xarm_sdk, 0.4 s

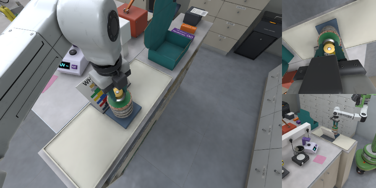R 692 309 187, -1 -1 -100, -82 58 0, 37. Base. Head 8 60. Camera 508 204 520, 49 7 -87, 14 -99 0
arm.set_servo_cartesian([692.1, 308.9, 187.0, 179.8, -0.5, -125.3])
arm.set_gripper_position(331)
base.move(0.0, 0.0, 0.0)
head.move(8.0, 60.0)

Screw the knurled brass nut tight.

arm.set_servo_cartesian([694.2, 309.6, 186.6, 180.1, -0.1, -135.9])
arm.set_gripper_position(239)
base.move(0.0, 0.1, 0.0)
